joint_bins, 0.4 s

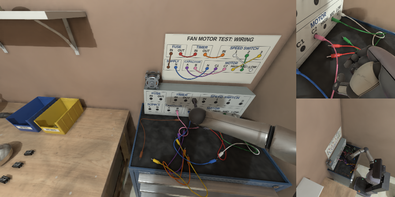R joints 114 48 56 104 63 81 -13, 569 -234 1041, 56 13 -82, -6 -98 -20, 9, tips 15 25 90, 15 55 91, 5 37 63, -8 34 55. Torso joints 844. Base. Head 6 38. Camera 137 6 1529, 78 8 -61, 10 -100 0

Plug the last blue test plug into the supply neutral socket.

136 129 135 132 186 162 116 26 128 128 128 128 128 128 128 128 128 128 128 128 127 128 128 128 128 128
